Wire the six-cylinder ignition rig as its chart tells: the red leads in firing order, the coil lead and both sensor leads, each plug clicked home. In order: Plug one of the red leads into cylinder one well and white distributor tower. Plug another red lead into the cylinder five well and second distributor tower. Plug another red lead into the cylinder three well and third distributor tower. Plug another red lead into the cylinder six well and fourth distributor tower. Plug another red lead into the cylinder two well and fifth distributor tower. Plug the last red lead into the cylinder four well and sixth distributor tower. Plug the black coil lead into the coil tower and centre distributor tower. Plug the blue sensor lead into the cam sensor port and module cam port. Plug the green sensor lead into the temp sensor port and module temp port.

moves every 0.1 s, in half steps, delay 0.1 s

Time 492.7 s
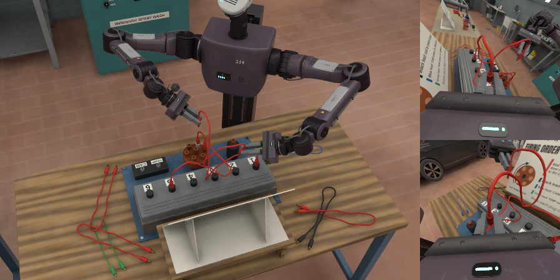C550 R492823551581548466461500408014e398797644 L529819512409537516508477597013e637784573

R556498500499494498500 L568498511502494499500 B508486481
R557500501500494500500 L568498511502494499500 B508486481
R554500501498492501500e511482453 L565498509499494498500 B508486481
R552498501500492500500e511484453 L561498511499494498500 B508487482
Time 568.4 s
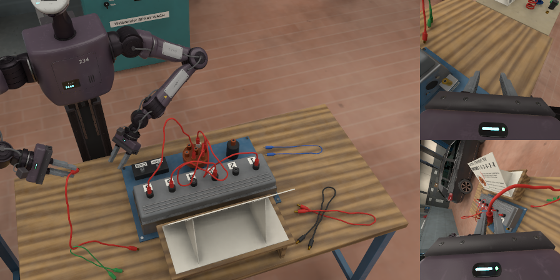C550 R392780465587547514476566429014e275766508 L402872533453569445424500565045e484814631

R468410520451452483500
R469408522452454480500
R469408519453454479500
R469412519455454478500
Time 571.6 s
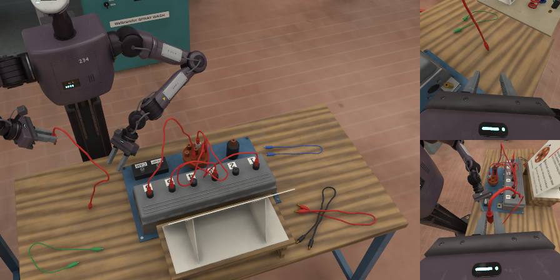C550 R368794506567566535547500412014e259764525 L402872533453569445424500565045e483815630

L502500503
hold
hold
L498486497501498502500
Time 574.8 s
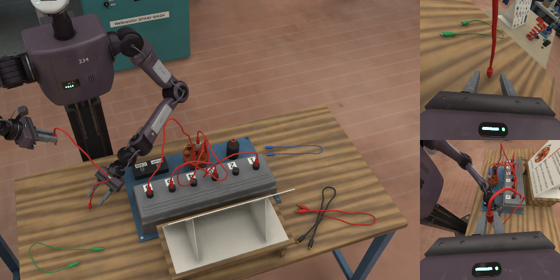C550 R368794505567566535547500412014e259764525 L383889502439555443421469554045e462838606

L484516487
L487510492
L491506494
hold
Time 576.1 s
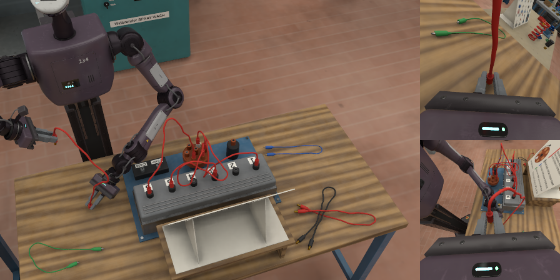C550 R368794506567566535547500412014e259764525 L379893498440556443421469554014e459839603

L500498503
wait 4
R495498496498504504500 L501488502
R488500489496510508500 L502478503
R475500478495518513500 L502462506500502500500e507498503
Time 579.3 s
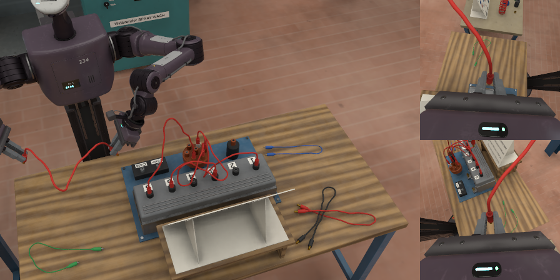C550 R348794484562578499498500400014e254769531 L419796489445581481467499594014e480752574

L519488472498502497500
L510494490
hold
hold
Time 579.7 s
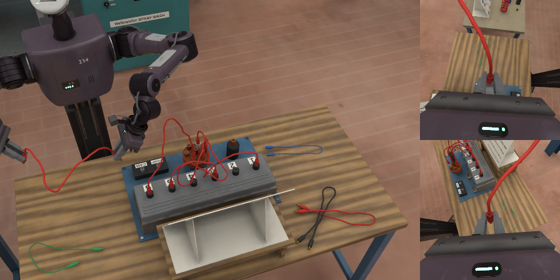C550 R348794484562578499498500400014e254769531 L422795485446582481468500595014e477748572

hold
hold
L500498503
B500501499
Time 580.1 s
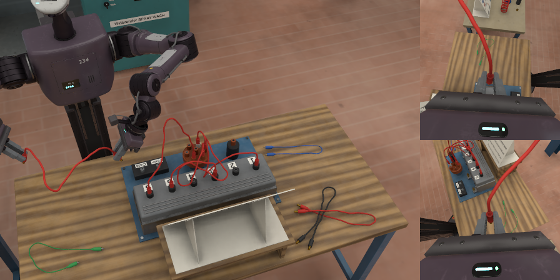C550 R348794484562578499498500400014e254769531 L422795485446582481468500595014e477748572

B499505498
B499511496
B498518493
B497523491
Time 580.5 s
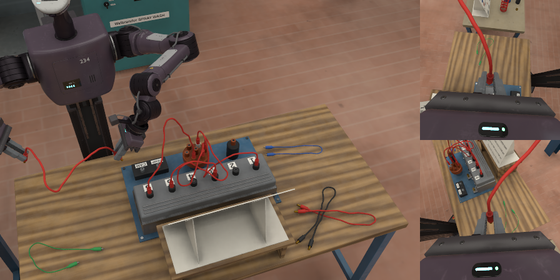C550 R350794486562578498497500400014e257769535 L423794486446582482469500595014e480748573

B496529489
B496534487
B496539484
B496543482
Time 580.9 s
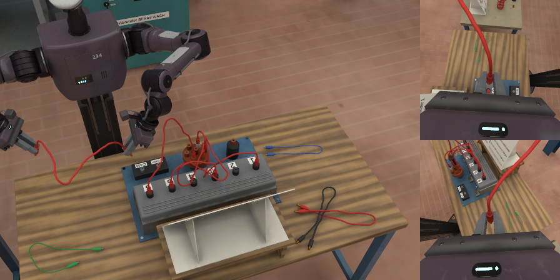C550 R358794495562578495493500400014e267769547 L432794491445582484473500596014e492748576

B495548480
B494552479
B494556478
B494559477
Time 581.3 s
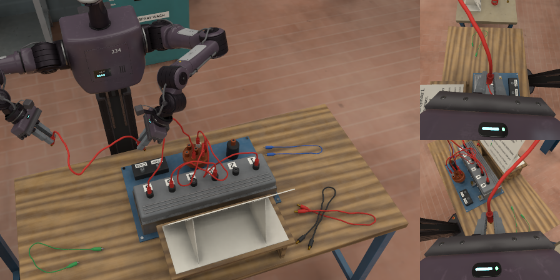C550 R373794508562578491486500401014e283769564 L446794499444582488480500598014e509748579

B494562475
B494565474
B493568473
B493570472
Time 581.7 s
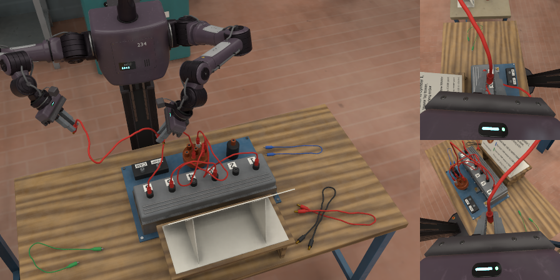C550 R388794520561578487479500402014e305769585 L460795506443582492487500599014e532748581

B493570471
B493571471
B493571472
B494571472
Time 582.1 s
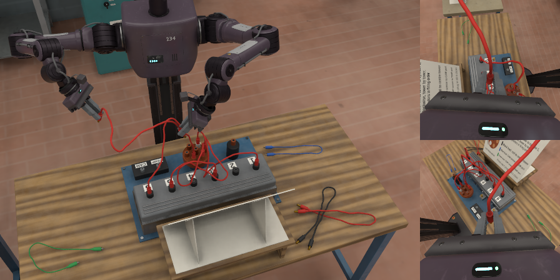C550 R408794533559578481470500405014e331769605 L479794513443582497496500600014e556748581

B494571472
B493570472
B493568472
B493565473
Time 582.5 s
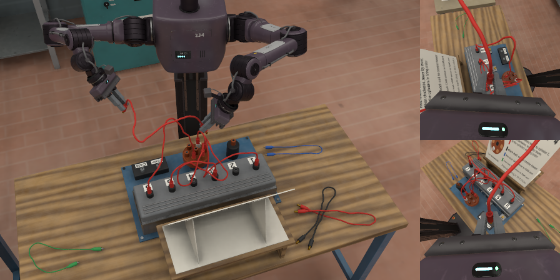C550 R429794544558578476462500408014e358769623 L498795518443582502504500600014e581748579

B494563475
B494560476
B494556477
B494552479
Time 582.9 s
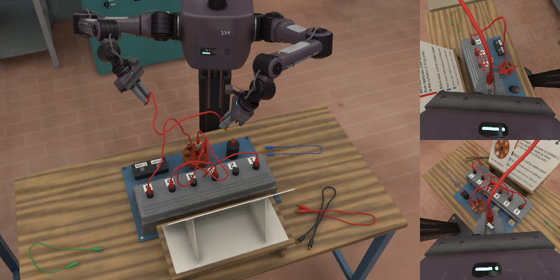C550 R450794553555578471454500411014e383769636 L516795522443582507513500599014e601748576

B495549481
B496545482
B496539484
B496534486
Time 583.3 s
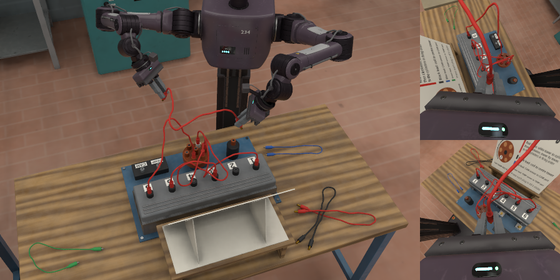C550 R462794558554578469450500413014e402769645 L527794523443582510517500598014e617748573

B496529488
B497524490
B498518493
B499512495
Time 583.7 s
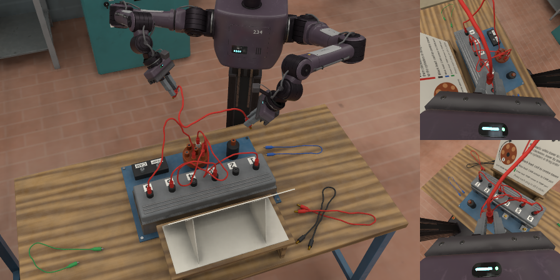C550 R470794560553578467447500415014e413769649 L534794524444582512520500598014e625748571

B499506498
hold
hold
hold
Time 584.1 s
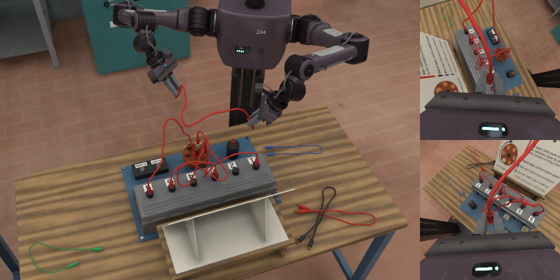C550 R471794561553578467447500415014e414769650 L534795524444582512521500598014e626748570

hold
hold
hold
hold
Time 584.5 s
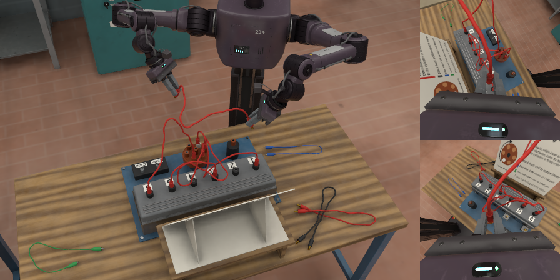C550 R471794561553578467447500415014e414769650 L534794524444582512521500598014e626748570

hold
hold
hold
hold
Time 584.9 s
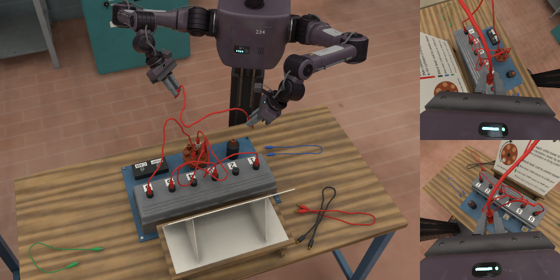C550 R471794561553578467447500415014e414769650 L534794524444582512521500598014e626748570

R502514503499498498500 L505508504500504500500
R502532503500496497500 L505520504500506503500
R500558503502494496500 L502536496501506504500
R497584502502494499500 L500550486503506508500
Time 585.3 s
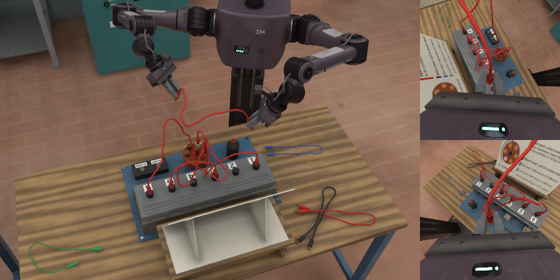C550 R470804561556577470450502413014e414771651 L534801523443581515525500597014e627751570

R493608505503494500500 L497560478504502517500
R492620503 L496566476506498525500
R494618502497500495500 L495568482508496536500
R497608502491502487500 L498568490508494539500
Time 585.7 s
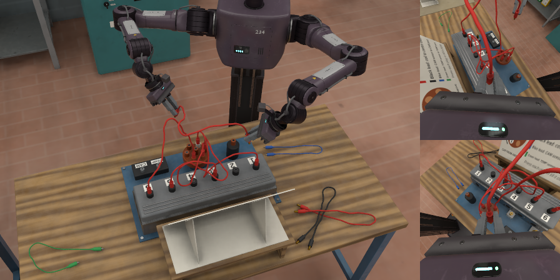C550 R468830561559576471452503412014e414777655 L533816518427566518524500597014e631764567

R498594501483506480500 L500574497507494531500
R500580500478508472500 L500580500506496523500
R499566498478508469500 L498582501502498513500
R498558497481508472500e498490501 L498580504
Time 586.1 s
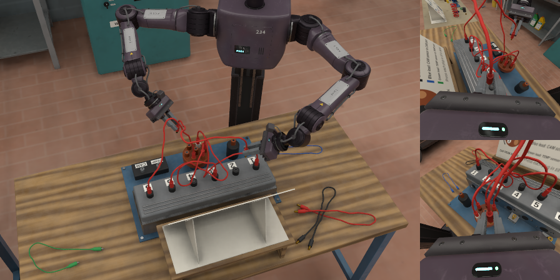C550 R468846561569560460449501414014e415781663 L532831517418555518522500598014e635780568

R500556497485506481500e495484482 L500574503
R504554499490502490500e492490464 L501568502
R511544495 L499556506
R519534492 L494542512
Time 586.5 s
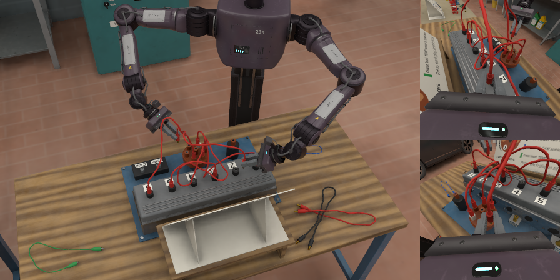C550 R469859559574549454447500415014e414779657 L531848518418554518522500598014e632786568

R525522487 L488528518
R530512484 L483516521
R530506484 L483508521
R528502488 L483504521
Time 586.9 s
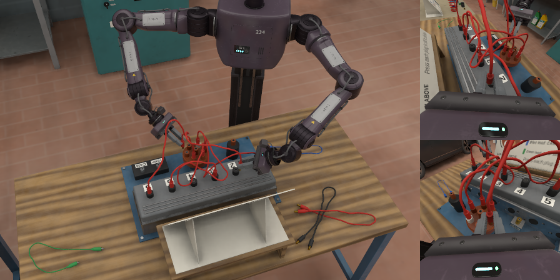C550 R475862555574550454447500415014e414779650 L527852522418555518521500598014e631789568

R520500491 L490500517
R514498495e502506486 L495500513
R508498497e503506493
L501498504
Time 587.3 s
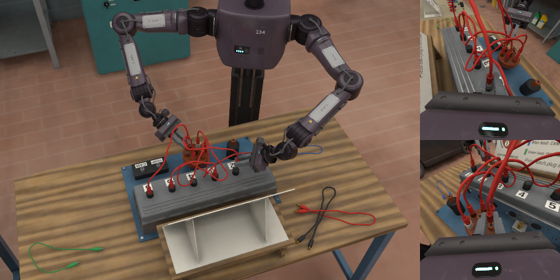C550 R478863554573550454447500415014e414779647 L525852524418555518521500598014e632790569

hold
hold
L501502502
L501508502
L502512503501498502500
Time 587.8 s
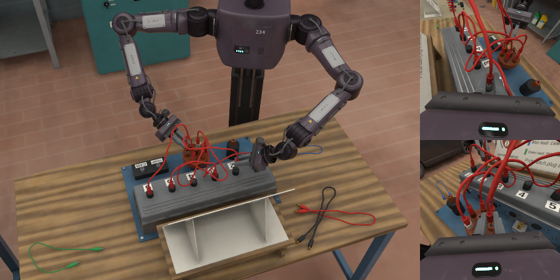C550 R478863554573550454447500415014e414779647 L525852524418555518522500598014e631790568

L502516503
L501518502
L501520502
L502524503
